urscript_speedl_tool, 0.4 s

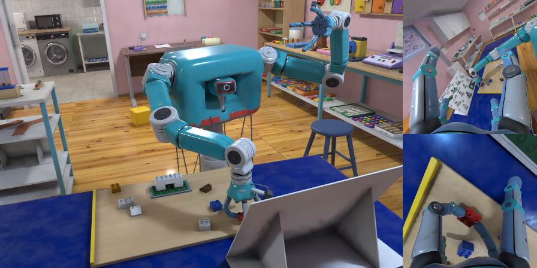R 88 626 878, 2 100 1, -99 2 -10, 26, tips 0 -19 112, 84 0 118, 0 20 112, -82 0 119. L 379 141 1301, -74 7 -66, -66 -21 72, 126, tips 0 73 123, 73 0 123, 0 -73 123, -73 0 123. Base. Camera 658, -2 37 93, 100 6 0

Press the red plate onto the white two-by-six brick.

speedl(in_tool([-0.107, 0.103, -0.047, -0.02, 0.01, 0.68]), a=5) # right
rq_move(233) # right
set_thumb([0.000, 0.003, -0.003]) # right
set_index([0.000, 0.000, 0.001]) # right
set_middle([0.000, -0.004, -0.003]) # right
set_ring([0.012, 0.000, 0.006]) # right
speedl(in_tool([0.000, 0.000, 0.000, 0.00, 0.00, 0.00]), a=5) # left
rq_move(0) # left
set_thumb([0.000, 0.000, 0.000]) # left
set_index([0.000, 0.000, 0.000]) # left
set_middle([0.000, 0.000, 0.000]) # left
set_ring([0.000, 0.000, 0.000]) # left
set_base([0.000, 0.000, 0.000])
